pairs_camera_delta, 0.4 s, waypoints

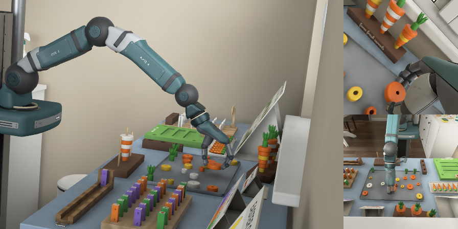R 139 157 1841, -10 98 18, 95 15 -28, 41, tips 15 19 124, 24 75 125, 6 75 125. Base. Camera 515, 10 -98 -18

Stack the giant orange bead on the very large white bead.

position x=-136 y=-82 z=-16 rotation rx=-0.4 ry=+4.4 rz=+0.7 grip=-15 thumb thumb_x=+1 thumb_y=+12 thumb_z=-2 index index_x=-1 index_y=-7 index_z=-1 middle middle_x=+0 middle_y=-6 middle_z=-2 | base forward=+0 left=+0 turn_left=+0.0
